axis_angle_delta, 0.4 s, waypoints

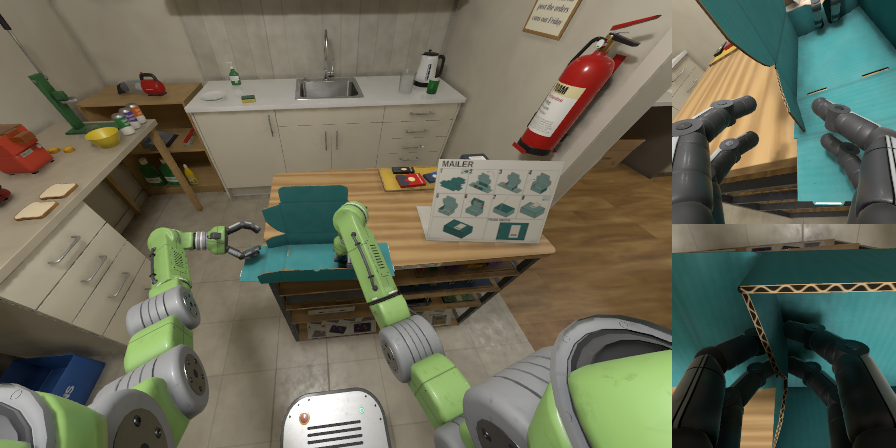R 538 -90 880, 18 -2 -98, 6 100 -1, 0, tips 19 -8 145, 18 6 145, -18 6 145, -18 -8 147. L 616 224 926, 20 -92 -33, -86 -1 -50, 47, tips 18 31 147, 18 -32 147, -18 -32 147, -18 44 146. Base. Head -6 48. Camera 105 -7 1547, 67 -7 -74, -10 -99 0

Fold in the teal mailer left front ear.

right position: -0.2 0.3 -2.1; rotation: 0.91 -0.26 -0.32 0.7; thumb: 0.0 1.0 -0.3; index: 0.0 -1.2 -0.5; middle: 0.0 -1.1 -0.5; ring: 0.0 1.3 -0.6
left position: -0.7 -0.1 0.1; rotation: 0.45 -0.47 -0.76 18.1; gripper: 3.1; thumb: 0.0 -0.9 -0.2; index: 0.0 1.2 -0.2; middle: 0.0 1.2 -0.2; ring: 0.0 -1.5 -0.1
base: 0.0 0.0 0.0
head: -0.1 0.0
